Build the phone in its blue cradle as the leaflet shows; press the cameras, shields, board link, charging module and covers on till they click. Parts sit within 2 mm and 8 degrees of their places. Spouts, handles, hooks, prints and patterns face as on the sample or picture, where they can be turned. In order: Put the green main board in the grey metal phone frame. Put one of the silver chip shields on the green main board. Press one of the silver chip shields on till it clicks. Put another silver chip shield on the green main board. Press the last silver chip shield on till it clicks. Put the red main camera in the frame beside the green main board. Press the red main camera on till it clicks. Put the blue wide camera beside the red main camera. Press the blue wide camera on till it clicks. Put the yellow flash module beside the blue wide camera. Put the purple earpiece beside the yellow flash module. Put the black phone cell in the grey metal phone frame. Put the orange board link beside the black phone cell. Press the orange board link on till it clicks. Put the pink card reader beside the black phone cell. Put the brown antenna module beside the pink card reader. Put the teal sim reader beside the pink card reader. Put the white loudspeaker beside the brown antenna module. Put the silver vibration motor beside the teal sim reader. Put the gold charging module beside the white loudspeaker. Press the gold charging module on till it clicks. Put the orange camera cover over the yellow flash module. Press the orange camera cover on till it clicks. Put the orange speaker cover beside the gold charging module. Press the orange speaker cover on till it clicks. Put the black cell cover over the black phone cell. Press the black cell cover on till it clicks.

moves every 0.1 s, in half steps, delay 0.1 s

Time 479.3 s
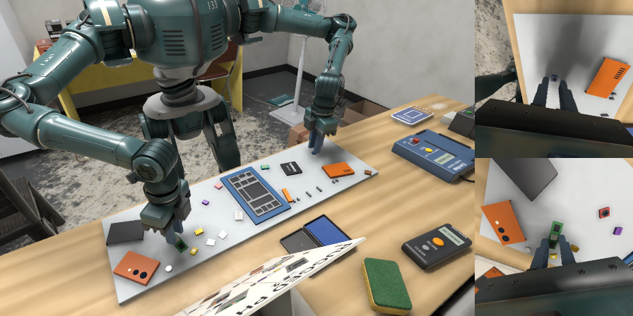C538 R464623339500600500540500592021e393554360 L561623423499600500530500405021e586548490

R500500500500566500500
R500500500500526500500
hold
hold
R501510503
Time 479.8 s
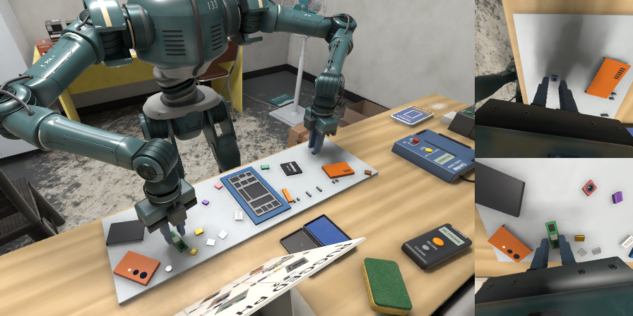C538 R464623339500600500572500569021e393555361 L561623423499600500530500405021e586548490

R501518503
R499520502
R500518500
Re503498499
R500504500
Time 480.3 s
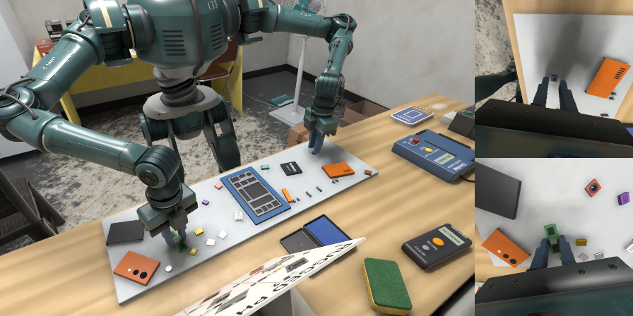C538 R464628339500600500572500569021e393557361 L561623423499600500530500405021e586548490

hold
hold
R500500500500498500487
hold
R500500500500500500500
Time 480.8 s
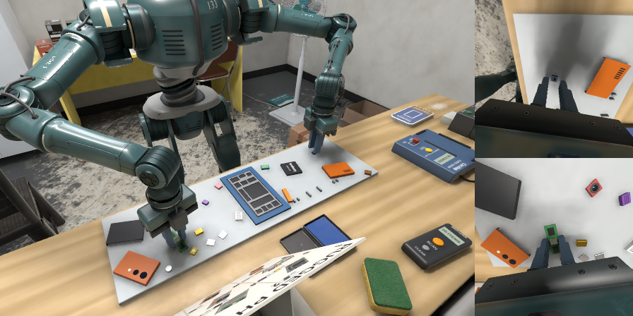C538 R464628339500600500572500570015e393556361 L561623423499600500530500405021e586548490

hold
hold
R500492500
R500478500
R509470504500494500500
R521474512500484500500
